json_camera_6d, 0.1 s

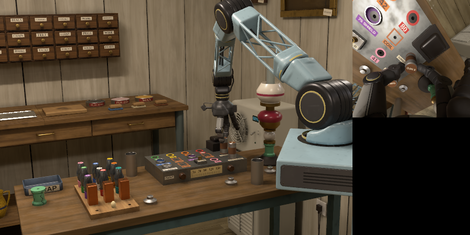R 219 90 2081, 5 97 22, 39 -22 89, 26, tips 0 -26 174, 30 126 155, 0 23 177, -30 126 156. Base. Camera 669, -3 -98 -21
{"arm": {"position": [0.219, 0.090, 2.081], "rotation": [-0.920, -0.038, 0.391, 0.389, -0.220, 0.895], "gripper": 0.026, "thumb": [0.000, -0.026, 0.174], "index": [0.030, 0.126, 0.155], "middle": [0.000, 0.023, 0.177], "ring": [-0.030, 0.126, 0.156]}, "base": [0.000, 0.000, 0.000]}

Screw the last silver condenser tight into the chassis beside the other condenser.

{"arm": {"position": [0.219, 0.091, 2.081], "rotation": [-0.895, -0.042, 0.445, 0.443, -0.218, 0.870], "gripper": 0.012, "thumb": [0.000, 0.014, 0.152], "index": [0.030, 0.126, 0.155], "middle": [0.000, -0.037, 0.134], "ring": [-0.030, 0.126, 0.156]}, "base": [0.000, 0.000, 0.000]}
